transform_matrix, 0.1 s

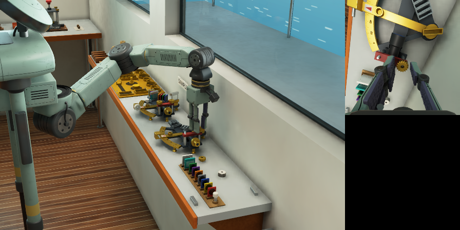R 696 -183 97, 0 1 -100, 97 23 0, 31. Base. Camera -29 -1547 776, 38 84 -38, 91 -41 1
matrix: -0.232 0.973 -0.001 0.696 0.973 0.232 0.006 -0.183 0.006 0.001 -1.000 0.097; gripper: 0.031
base: 0.000 0.000 0.000

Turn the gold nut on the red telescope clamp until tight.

matrix: -0.529 0.849 -0.002 0.696 0.849 0.529 0.005 -0.183 0.006 0.001 -1.000 0.097
